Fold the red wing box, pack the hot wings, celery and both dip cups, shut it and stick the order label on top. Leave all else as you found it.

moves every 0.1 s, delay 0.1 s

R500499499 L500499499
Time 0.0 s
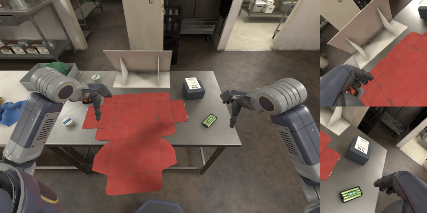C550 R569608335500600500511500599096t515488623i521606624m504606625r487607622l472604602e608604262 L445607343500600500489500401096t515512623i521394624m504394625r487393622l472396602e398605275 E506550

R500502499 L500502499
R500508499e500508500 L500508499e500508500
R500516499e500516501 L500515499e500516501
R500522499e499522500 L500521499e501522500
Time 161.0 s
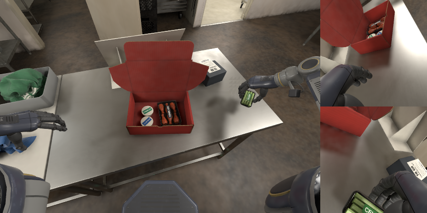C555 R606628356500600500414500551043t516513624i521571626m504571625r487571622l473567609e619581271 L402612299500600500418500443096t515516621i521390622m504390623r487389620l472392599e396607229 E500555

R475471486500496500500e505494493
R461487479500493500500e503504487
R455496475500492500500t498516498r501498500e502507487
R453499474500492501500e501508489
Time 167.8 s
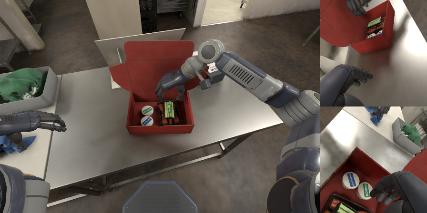C555 R512614342500600500400500498051t515513624i521580626m504580625r488581622l472583609e598577301 L402612299500600500418500443096t515515622i521392623m504391624r487390620l472392600e396607229 E500555

Lm500501500r500502501
hold
hold
R508496498504497502500t500502500i500499500r500495500l500495500 L505497505504505500500t500492501i500508501m500509500r500509500l500506503
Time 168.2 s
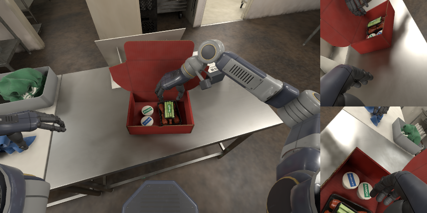C555 R512614342500600500400500498051t515513624i521580626m504580625r488581622l472583609e598577301 L402612299500600500418500443096t515512623i521394624m504393625r487393622l472396603e396607229 E500555

R517493496508495504500t500506500i500497500m500498500 L510494511509509499500t500484501i500512501m500512500r500512500l500509505
R522492496510494505500t500503500m500497500r500497500l500498500 L514493514512511498500t500484501i500513501m500512500r500512500l500510505
R523492496510492505500t500503500m500499500r500498500l500499500 L515493515513512498500t500487500i500512500m500512500r500512500l500511503
R523492495510492506500t500507499i500495499m500497499e516508478 L513493516513512498500t500487500i500512500m500512500r500512500l500511502
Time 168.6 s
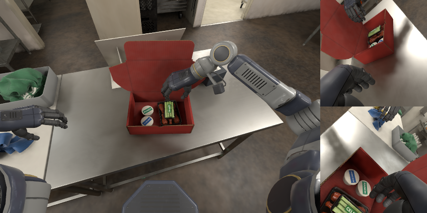C555 R520611341492599514401494488045t515517624i521577626m504578625r488577622l472579609e605581293 L408609305504599516410511458073t515496624i521409625m504407625r487407622l472408608e397609233 E500555

R523492495511493506500t500501500i500499500m500499500e516508476 L513493516513512498500t500487500i500512500m500512500r500512500l500511501
R523492496511492506500t500505500i500496500m500498500 L513494516513512498500t500489500i500512500m500512500r500512500l500505500
R523492496511492506500t500497500i500501500 L513494515513513498500t500497500i500505500m500505500r500505500l500505500
R523492496510493505500t500498500 L513493516513512498500t500498500i500505500m500505500r500505500l500504500
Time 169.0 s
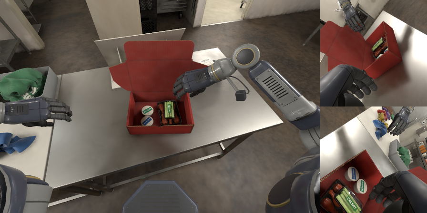C555 R529607340480594529404488475039t515521624i521574625m504576625r488576622l472578609e611586281 L414606314512593534404520479046t515483624i521423625m504421625r487421622l473419609e397610238 E500555

R523492495510492505500 L513493516513512498500i500501500m500501500r500503500e499500510
R522492495511492506500 L513494516513512498500t500495500i500504500m500502500
R522492496511492506500 L512494516513512498500t500499500i500501500
R523493497510492505500e503507483 L512494516513512498500t500495500i500504500m500502500
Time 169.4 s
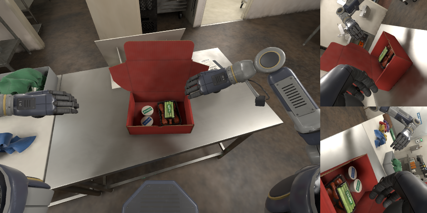C555 R538604339470587540408485463042t515519624i521575625m504576625r488576622l472578609e613591274 L419604321521586547403525499042t515481624i521425625m504423625r487424622l473422609e397610241 E500555

R522494498510493505500e503506484 L513494517513512498500t500501500i500499500
R520493499511493506500 L513495517513512498500
R518493501511492506500 L512494516513512498500
R517493503510492505500 L512494517513512498500
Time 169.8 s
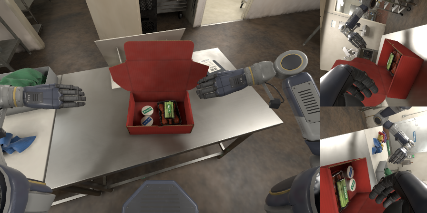C555 R547600339456574550416485448042t515519624i521575625m504576625r488576622l472578609e613596266 L426601330536573559407525525041t515481624i521425625m504425625r487424622l473422609e397610250 E500555

R515494505510493505500 L512494517513513498500
R512495507511493505500 L512494517513512498500
R510495509511492506500 L512494517513512498500
R509494512510492506500 L512494517512512498500
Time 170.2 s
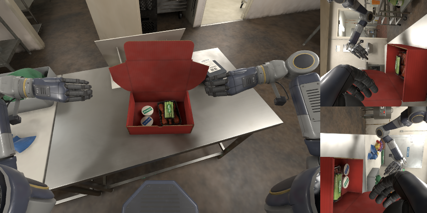C555 R552597342445563555423487438042t515519624i521575625m504576625r488576622l472578609e612597265 L431598337548561563413522545042t515481624i521425625m504425625r487424622l473422609e397609256 E500555

R507494514510493505500e498496512 L513495518512512498500e498491520
R505495515511493505500e498495513 L513495518513512498500
R505495515511492506500 L512494517513512498500
R505495515511492506500 L512494517513512498500
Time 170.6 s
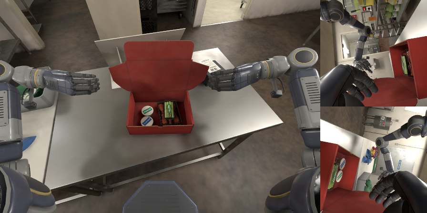C555 R555594349433548557432492427042t515519624i521575625m504576625r488576622l472578609e611596270 L437595346562547563424514564042t515481624i521425625m504425625r487424622l473422609e396606265 E500555

R504496516511493505500 L512494518513512498500
R504496515510494505500 L512495517512511498500
R504496512509494504500 L510495514511510499500
R502497506505497502500 L506496508
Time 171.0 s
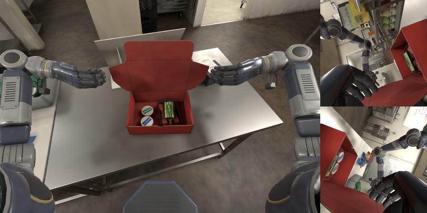C555 R557592356424533555441498419042t515519624i521575625m504576625r488576622l472578609e608595278 L443593353574533558438503578042t515481624i521425625m504425625r487424622l473422609e398602276 E500555

L502498501502501500500
R500499499500500500500
hold
hold
